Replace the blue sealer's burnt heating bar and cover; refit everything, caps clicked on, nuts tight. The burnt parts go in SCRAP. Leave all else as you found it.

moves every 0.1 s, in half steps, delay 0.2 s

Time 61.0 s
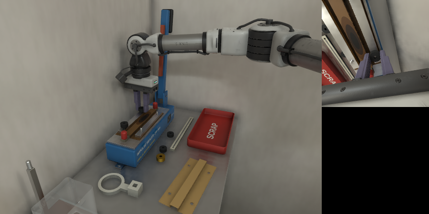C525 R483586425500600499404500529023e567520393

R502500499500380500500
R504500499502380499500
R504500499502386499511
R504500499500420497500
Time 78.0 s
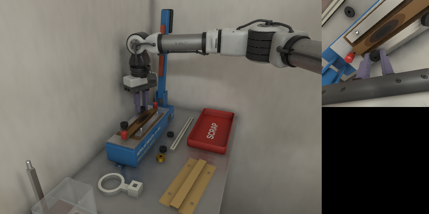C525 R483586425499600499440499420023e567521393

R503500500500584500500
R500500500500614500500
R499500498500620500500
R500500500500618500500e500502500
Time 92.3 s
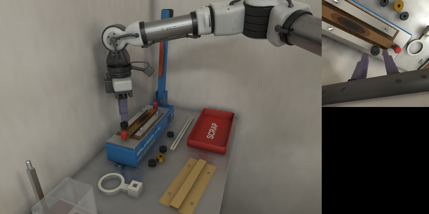C525 R471579398500600499527499404034e559505388

hold
hold
R500516500
R500530500
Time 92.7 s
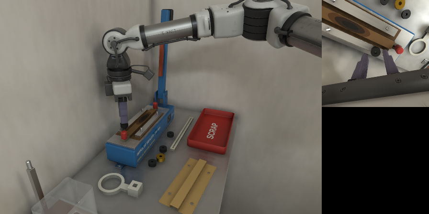C525 R471580398500600499527499404034e559505388

R500534497
R499526498
R500514500
hold
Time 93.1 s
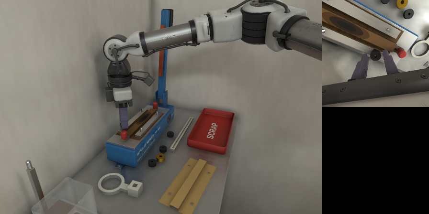C525 R471586397500600499527499404034e559508389

hold
R500500500502500499480
hold
hold
hold
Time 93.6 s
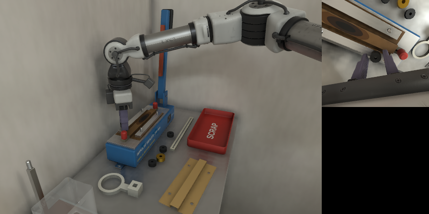C525 R471586397500600500527499404034e559508389

hold
hold
hold
hold
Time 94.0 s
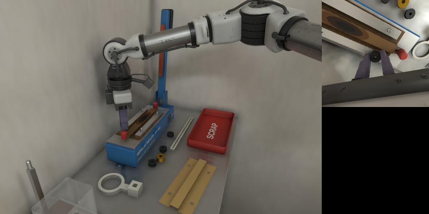C525 R471586397501600500527499404024e559508389

R500498500500456500500
R500498500500412500500
R500498500500388500500
R500498500500386500500
R500498500500386500500
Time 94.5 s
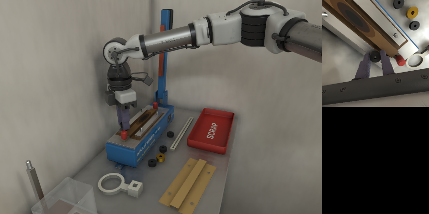C525 R471586397500600500568499427024e559510389

R498498501500386500500
R498498501500386500500
R498498501500392500510
R498498501500424500500
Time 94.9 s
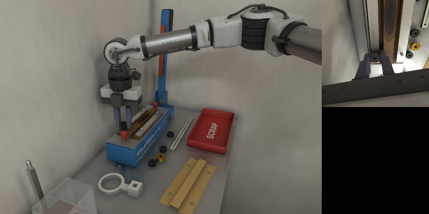C525 R471586397500600499600500497024e560512390

R498498501500468500500
R498500501500534500500
R500502500500588500500e497500500
R500500500500618500500
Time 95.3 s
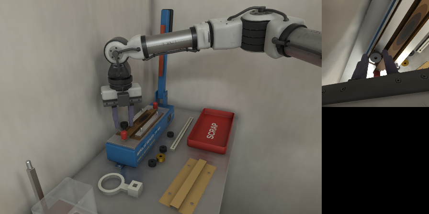C525 R471586397500600499598500522034e560513390

R502500499500618500480
R500500500500582500500
hold
R500500500499466498500
